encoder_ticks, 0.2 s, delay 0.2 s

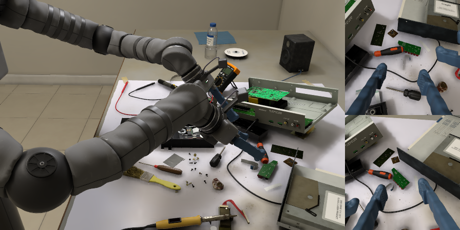R joints 65 15 -73 72 -158 59 22, 764 14 138, 67 31 -67, 42 -91 0, 60. L joints 54 32 -57 87 -158 71 7, 725 138 128, 62 -24 -74, -36 -93 0, 60. Camera 587 -679 666, -3 85 -53, 100 3 0
2789,2222,1216,2865,245,2718,2296,60,2663,2408,1395,3040,247,2857,2129,60

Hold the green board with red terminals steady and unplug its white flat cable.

done
